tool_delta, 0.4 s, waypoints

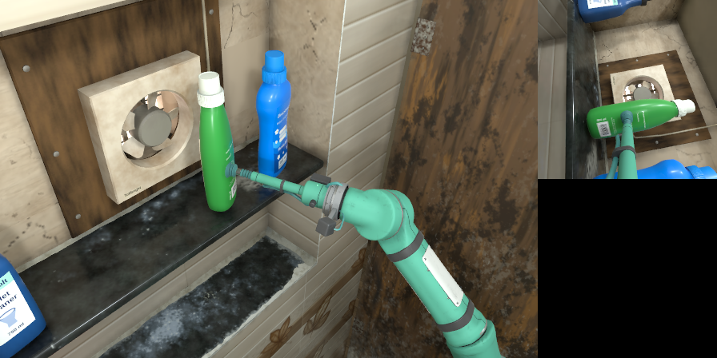R -78 529 701, -92 -2 40, 3 -100 0, 0. Camera 1009, 0 62 78, 100 -1 0

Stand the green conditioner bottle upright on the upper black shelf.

R500498501498500498500
